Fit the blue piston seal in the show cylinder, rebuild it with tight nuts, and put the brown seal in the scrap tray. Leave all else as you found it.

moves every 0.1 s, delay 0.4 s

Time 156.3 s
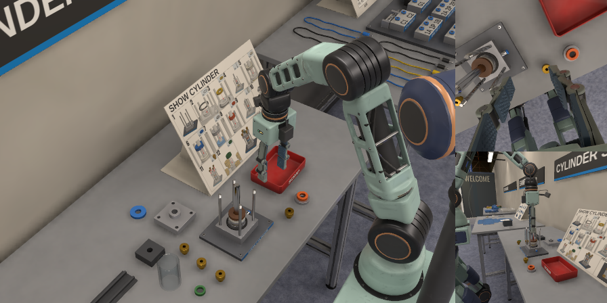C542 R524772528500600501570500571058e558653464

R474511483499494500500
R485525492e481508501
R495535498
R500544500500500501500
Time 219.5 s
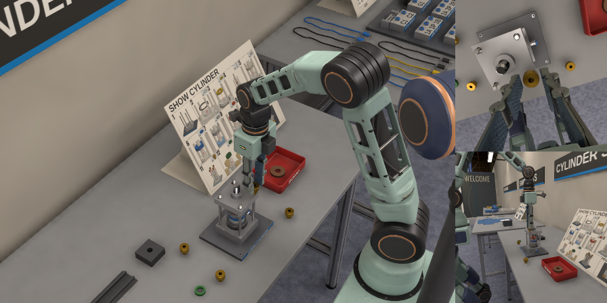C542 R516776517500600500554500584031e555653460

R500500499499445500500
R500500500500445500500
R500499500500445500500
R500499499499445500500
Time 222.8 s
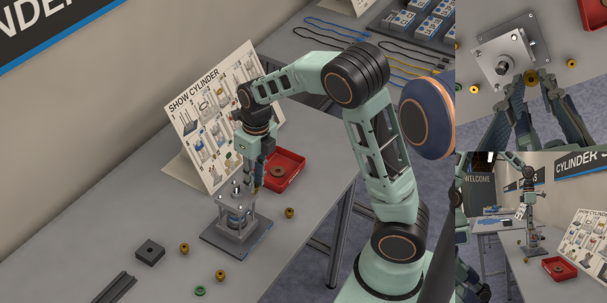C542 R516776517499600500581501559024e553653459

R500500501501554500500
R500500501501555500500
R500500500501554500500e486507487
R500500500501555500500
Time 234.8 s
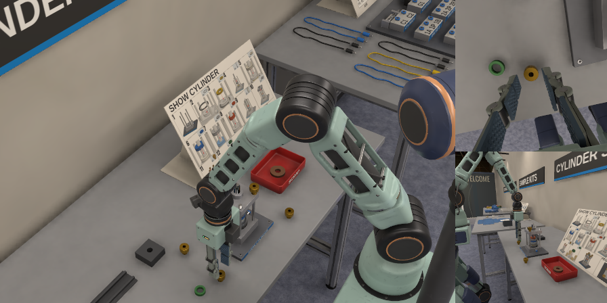C542 R494806475500600500556500583037e534663450

R500506500
hold
hold
hold
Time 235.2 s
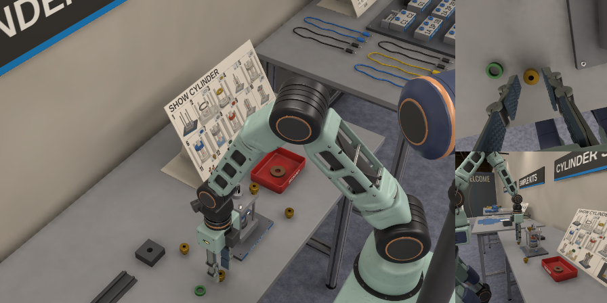C542 R494810475500600500557500582037e531665451

hold
hold
R500489500500492500490
R500478502500483500500
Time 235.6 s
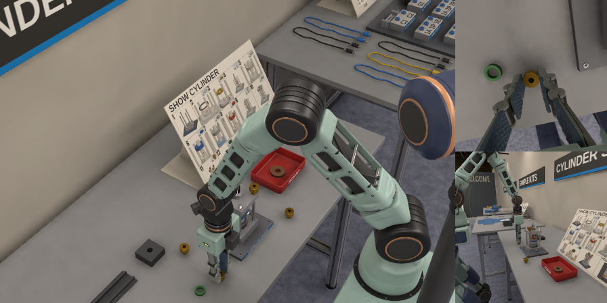C542 R494812475500600500557500582024e530666451

R500470507500469500500
R500466513500456500500
R500463519499450500500e527484512
R500463523499449499500e525487512
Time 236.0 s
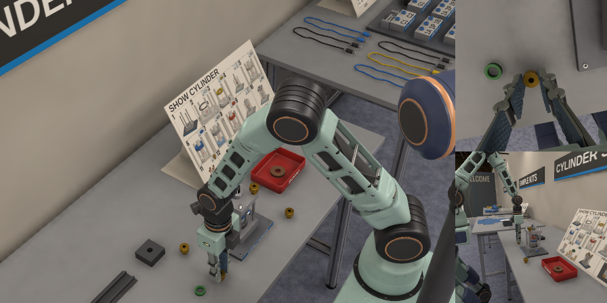C542 R494810475500600500553500585023e531665451

R499462525500447499500
R499462526500447500500
R499463527499447500500
R500466528499447500500
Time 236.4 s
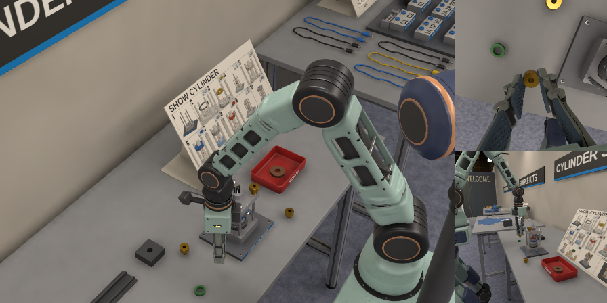C542 R494796480499600500496500600023e543658455

R500470532500447500500
R500475536500448500500
R499481538500448500500
R499490535500451500500
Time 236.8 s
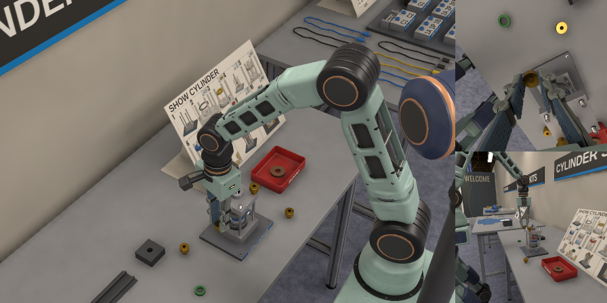C542 R494779491499600500426500567023e553654460

R500504524500460500500e495506514
R500515511500473500500e493506509
R499513502500485500500
hold
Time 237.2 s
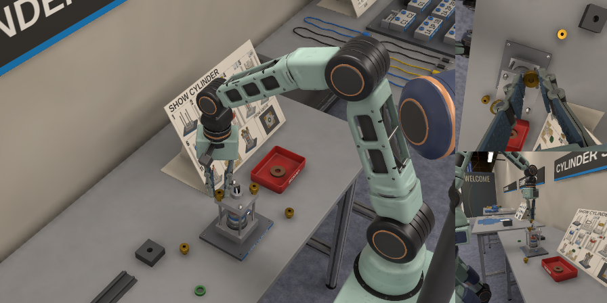C542 R494767509500600500401500485023e557654469

hold
hold
hold
hold
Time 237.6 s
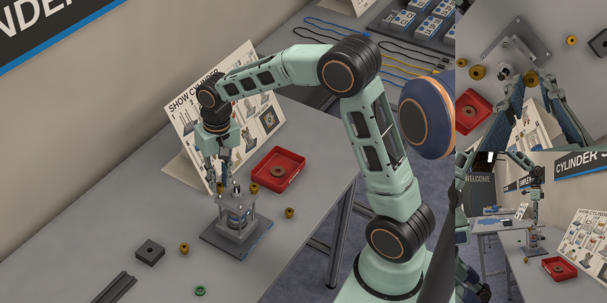C542 R494771513500600499412500452023e555656472

R500501500
hold
hold
hold
R501504500
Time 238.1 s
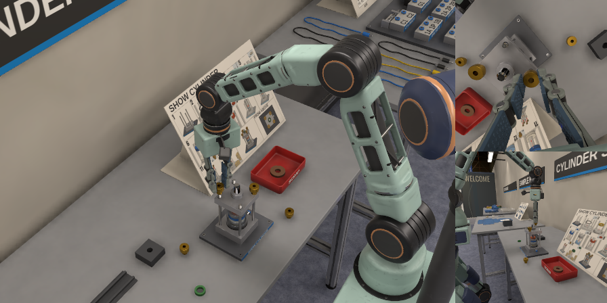C542 R494771513500600499412500452023e555656472

R501508500
R500509501
R500508500500504500500
R500505500501523500500
R500503500501543500500
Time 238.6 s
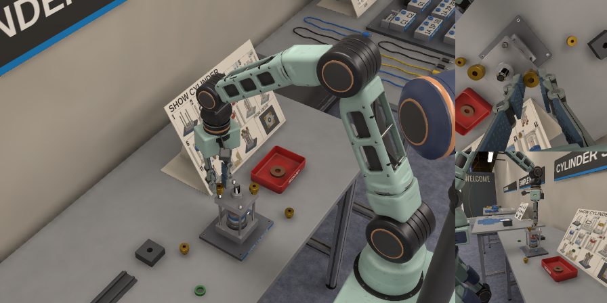C542 R494772513500600499412500452023e554656472

R500503500501554500500
R500503500500557500500
R500503500500556500500
R500503500500556499500
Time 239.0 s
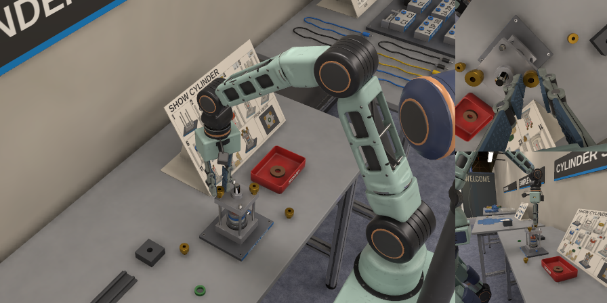C542 R494775513500600500406500465023e553657472

R500503500501556499500
R500503500501556499500
R500503500500556500500
R500503500500556500500
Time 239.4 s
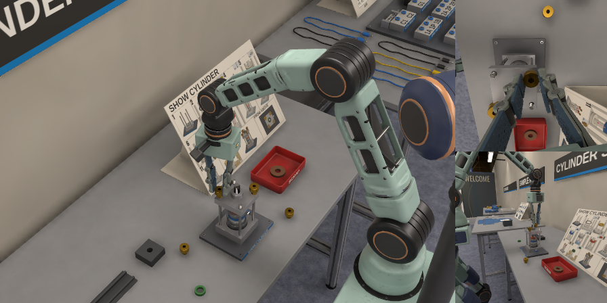C542 R494775513499600500415500553023e550657468

R500503500501557500500e489502488
R500503500501555500500
R500503500501556500500
R500503500501556500500
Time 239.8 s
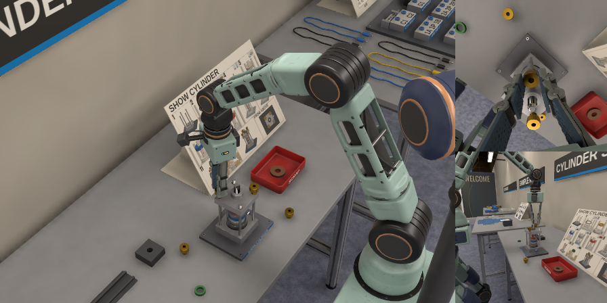C542 R494775513499600500483500599023e547657465

R500503500501556500500
R500503500501556500500
R500503499501557499500
R500503499501555500500
